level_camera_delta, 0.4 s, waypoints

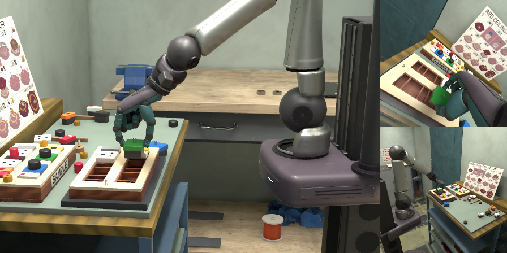R -128 440 1330, 0 100 -1, -100 0 9, 24, tips 14 20 124, 15 73 125, 7 45 63, -10 43 56, -22 42 51. Base. Camera 547, 0 29 96, 100 0 0

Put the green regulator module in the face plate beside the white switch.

R499500502500500500485t501517497i503484497m500500500r500500500l500500500 B500500500
